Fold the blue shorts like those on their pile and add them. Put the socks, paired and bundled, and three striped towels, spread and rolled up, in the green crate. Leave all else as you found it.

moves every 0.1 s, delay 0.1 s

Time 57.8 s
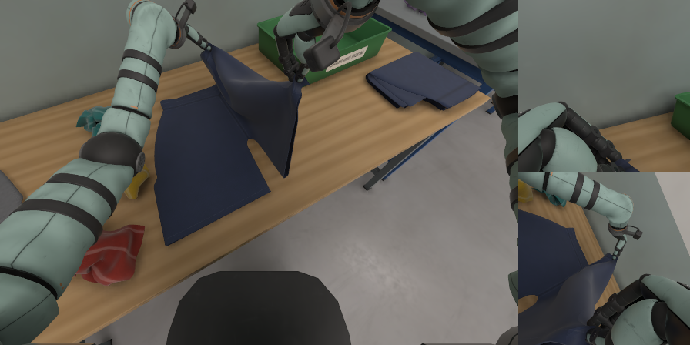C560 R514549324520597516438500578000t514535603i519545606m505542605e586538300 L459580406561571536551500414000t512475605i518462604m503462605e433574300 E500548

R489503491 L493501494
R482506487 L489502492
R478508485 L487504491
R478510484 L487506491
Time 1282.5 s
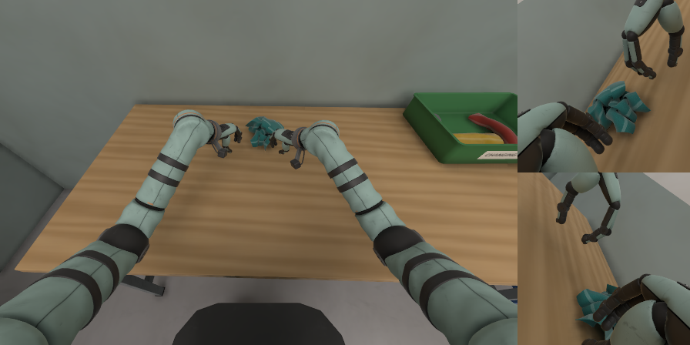C552 R514619372488595529432470567021t513524604i518557605m503557605e571604283 L478614371511598518450521416034t513484604i518438605m503437605e428603284 E500543

R491508503508486498500
R491508503508487498500t500496501
R491508504508487497500
R490508503508487496500
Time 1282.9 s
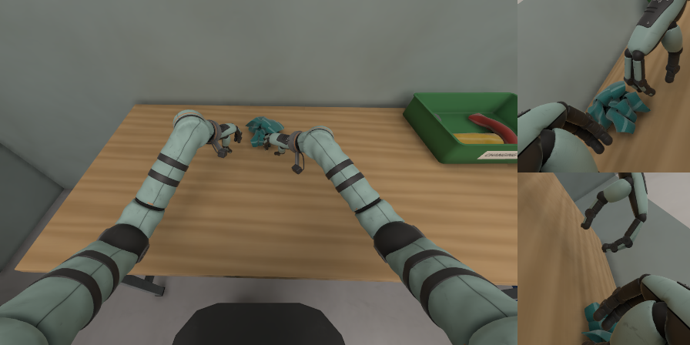C552 R510623373484592537420466550023t513522604i518558605m503558605e571602284 L478614371511598518450521416034t513484604i518438605m503437605e428603284 E500543

R491508503507487496500
R492508504507487495500
R493507506507488495500
R495506508506490496500
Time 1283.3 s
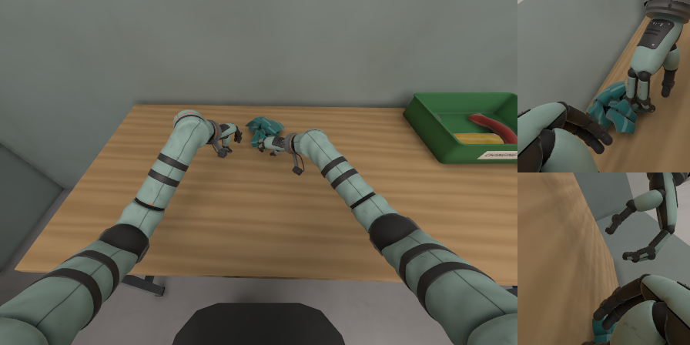C552 R506628376482588544409468527024t513521604i518558605m503558605e569600287 L478614371511598518450521416034t513484604i518438605m503437605e428603284 E500543

R497504508504493498500
R499502508502497499500
R500500505
R500498501
